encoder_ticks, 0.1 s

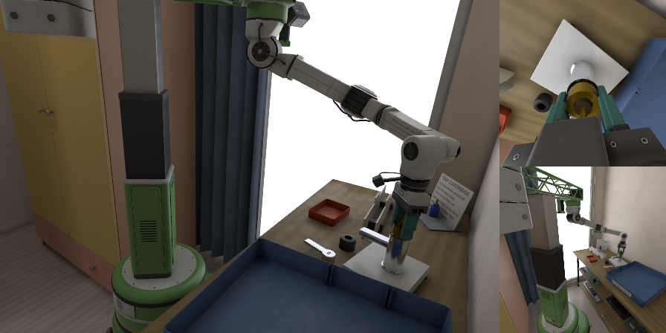R joints 23 67 88 56 -70 -79 -73, 656 -490 160, 0 0 -100, -13 -99 0, 45. Torso joints 597. Base. Camera 129 -1162 582, 14 93 -34, 99 -13 5
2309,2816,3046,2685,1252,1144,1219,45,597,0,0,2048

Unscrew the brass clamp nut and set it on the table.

2308,2803,3018,2688,1277,1129,911,35,597,0,0,2048
